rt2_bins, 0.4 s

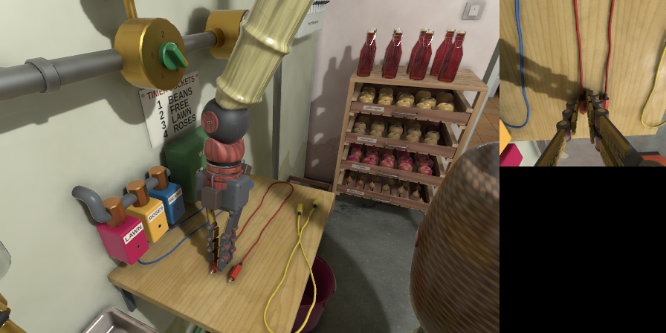R 534 263 24, -3 22 -97, -99 -12 0, 13. Camera 263 543 464, 48 -71 -52, -84 -55 -3

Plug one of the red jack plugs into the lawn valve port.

0 127 131 156 134 135 111 255
